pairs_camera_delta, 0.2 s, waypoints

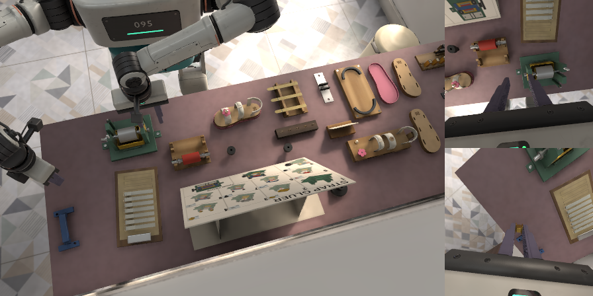R -469 86 890, -4 35 94, 88 46 -14, 18. L -209 -80 924, -4 34 94, -96 23 -13, 47. Base. Camera 999, 4 -33 -94

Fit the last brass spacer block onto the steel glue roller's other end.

R: position x=+35 y=-47 z=-9 rotation rx=+0.9 ry=-4.3 rz=-11.5 grip=-6 | L: position x=+61 y=+8 z=-10 rotation rx=+0.1 ry=+0.1 rz=-0.1 | base forward=+0 left=+0 turn_left=+0.0
